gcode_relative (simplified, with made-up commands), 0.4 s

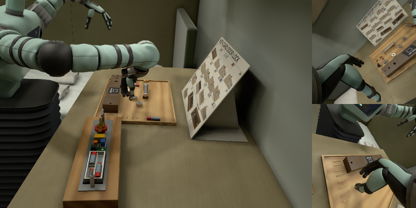R 509 -230 906, -1 -2 -100, -41 91 -1, 25, tips 12 20 104, 20 58 105, 6 58 106. L 384 131 1084, 0 0 -100, -100 0 0, 81, tips 13 10 103, 18 -89 104, 3 -90 105. Base. Camera 474 -1218 1327, 13 90 -41, 99 -12 5

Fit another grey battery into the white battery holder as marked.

T1 G91 G1 X18.9 Y107.9 Z-10.6 A0.0 B-0.1 C-18.9 S25.4
T2 G91 G1 X-0.1 Y0.3 Z0.0
